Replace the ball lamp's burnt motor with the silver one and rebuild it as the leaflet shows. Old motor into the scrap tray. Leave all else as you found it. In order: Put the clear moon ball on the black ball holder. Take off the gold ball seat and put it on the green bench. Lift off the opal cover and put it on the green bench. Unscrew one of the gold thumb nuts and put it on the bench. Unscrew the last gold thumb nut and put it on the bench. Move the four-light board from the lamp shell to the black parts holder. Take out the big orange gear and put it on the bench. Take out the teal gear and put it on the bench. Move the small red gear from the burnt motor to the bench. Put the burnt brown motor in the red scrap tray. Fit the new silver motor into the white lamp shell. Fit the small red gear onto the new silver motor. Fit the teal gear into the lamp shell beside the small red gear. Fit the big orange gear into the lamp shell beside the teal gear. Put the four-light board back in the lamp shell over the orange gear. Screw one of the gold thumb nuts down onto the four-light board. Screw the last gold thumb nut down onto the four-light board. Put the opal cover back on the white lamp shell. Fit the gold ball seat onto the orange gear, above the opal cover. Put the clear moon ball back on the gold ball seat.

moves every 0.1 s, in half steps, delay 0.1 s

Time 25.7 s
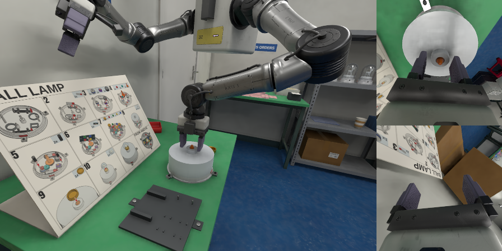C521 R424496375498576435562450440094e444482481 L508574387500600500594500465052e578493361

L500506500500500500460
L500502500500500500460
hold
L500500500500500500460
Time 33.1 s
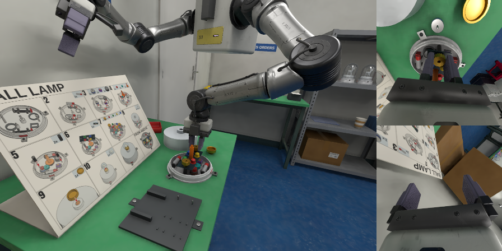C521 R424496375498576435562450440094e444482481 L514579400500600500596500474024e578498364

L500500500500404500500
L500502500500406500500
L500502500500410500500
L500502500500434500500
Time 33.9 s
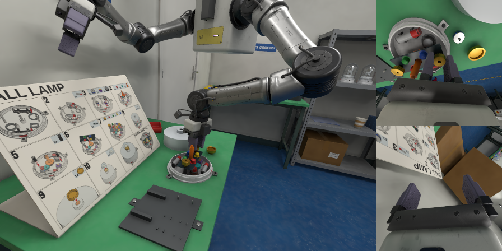C521 R424496375498576435562450440094e444482481 L513579400500600500577500564024e583503368

hold
hold
hold
L483498509e482506499
L469496516
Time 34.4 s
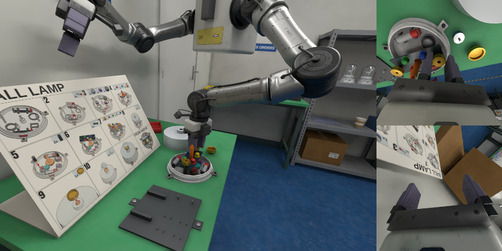C521 R424496375498576435562450440094e444482481 L514579400500600500577500564028e583503368

L485500523
L511502515
L537504486
L552502461
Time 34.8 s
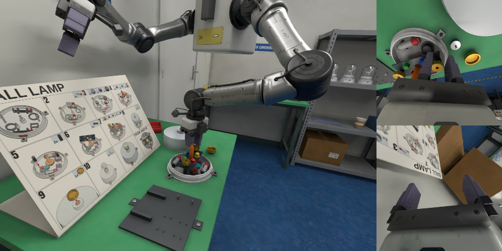C521 R424496375498576435562450440094e444482481 L511579404500600500577500564028e580505369

L533500458
L498496476
L465496514
L451498541
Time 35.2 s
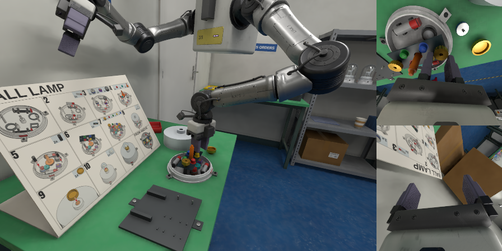C521 R424496375498576435562450440094e444482481 L516579396500600500577500564029e585501367

L469500542
L504502524498498502500e500506504
L537504488e525476490
L551504459
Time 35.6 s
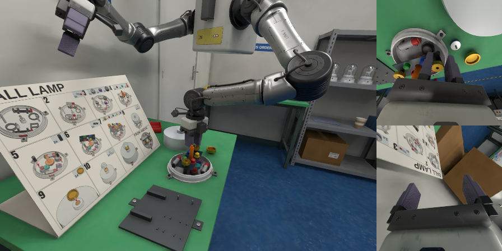C521 R423496375498576435562450440094e444482481 L511579404499600500577500564029e580506369

L533500458
L500498476
L465496514
L451498541
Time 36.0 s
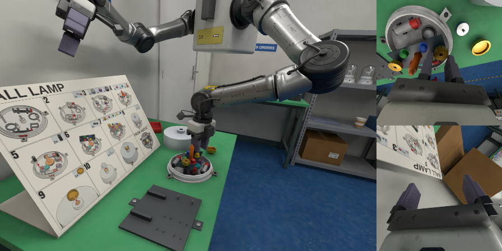C521 R424496375498576435562450440094e444482481 L516579396500600500577500564029e584500367

L469500542
L504504524
L537504488
L551502459
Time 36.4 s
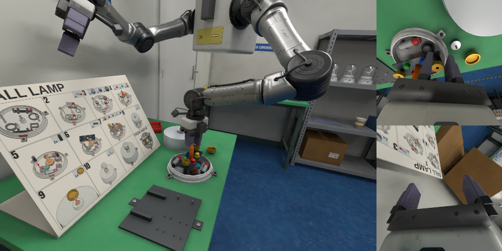C521 R423496375498576435562450440094e444482481 L511579404499600500577500564029e580506369

L533500460
L499496478e493486488
L463496514
L451498541
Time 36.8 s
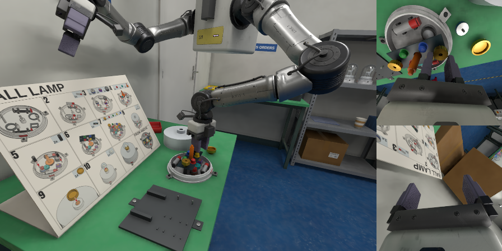C521 R424496375498576435562450440094e444482481 L516579397500600500577500564028e585500367

L469500542
L504504524
L537504488
L551502459
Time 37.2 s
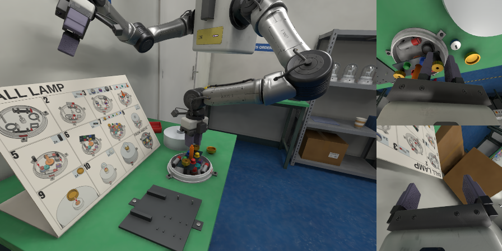C521 R423496375498576435562450440094e444482482 L511579404499600500577500564029e580505369

L533500458
L500498476
L465496514
L451496541
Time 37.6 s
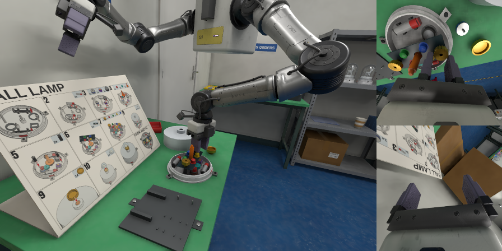C521 R424496375498576435562450440094e444482481 L516579396500600500577500564029e585500367

L469500542e473526512
L504504526
L537504488
L551502459
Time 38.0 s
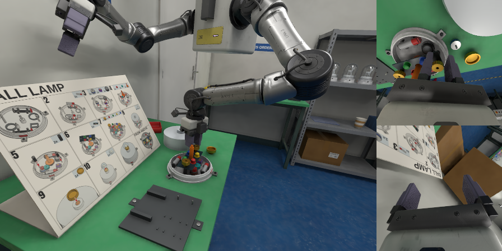C521 R423496375498576435563450440094e444482482 L511579404499600500577501564029e580505369

L533500458
L499498478
L463496514
L451498541
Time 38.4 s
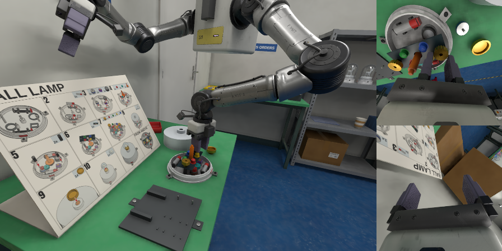C521 R424496375498576435562450440094e444482481 L516579396500600500577500564029e585500367

L469500542
L500502526
L524502498e514488493
L525502478500500500492
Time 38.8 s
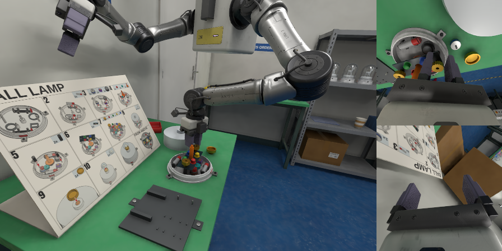C521 R423496375498576435562450440094e444482482 L510579404500600500577500564028e580506369

L513500479
L501498488
hold
L496496496
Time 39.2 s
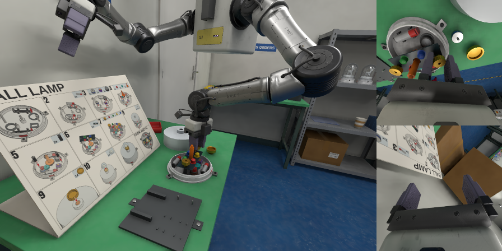C521 R424496375498576435562450440094e444482481 L514579401500600500577500564026e583503368

L496494496
L496492496500500502494
hold
hold
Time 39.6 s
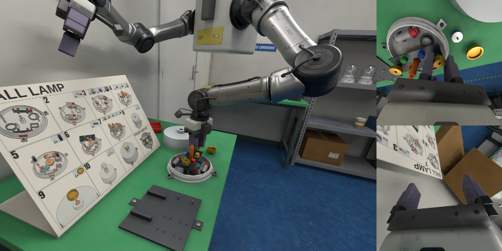C521 R424496375498576435562450440094e444482481 L514578401500600501577499564026e583502367

L496496496498500500500
hold
hold
L496490496
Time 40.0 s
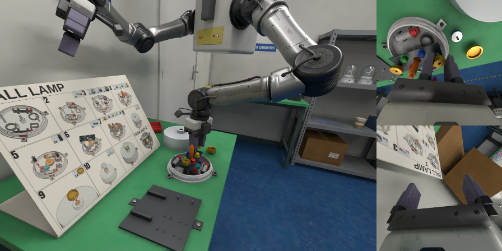C521 R424496375498576435562450440094e444482481 L514578401501600501577499564026e583502367

L492480499498504502500
L476472506498522502500
L457472515500544500500
L431498522500566498500
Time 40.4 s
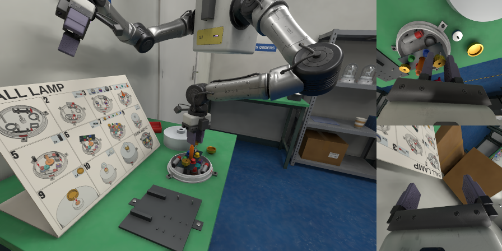C521 R424496375498576435562450440094e444482481 L511574401499600500583501555026e581502366

L414530528500580500500e409534514
L406546532500588500500
L408546530500586500500
L429548523500574500500
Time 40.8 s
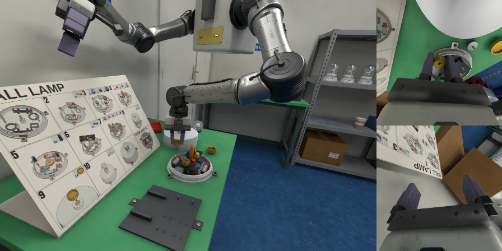C521 R424496375498576435562450440094e444482481 L492580407500600500600500499026e564508369

L457548515500556502500
L482540507500532502500
L494526502500512500500
L500516500
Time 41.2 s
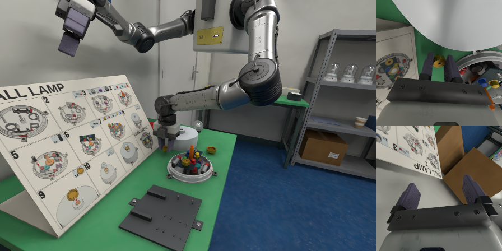C521 R424496375498576435562450440094e444482481 L484589410500600500594500465026e551512374

L500510500500500500510
L502504500500500500506
hold
hold
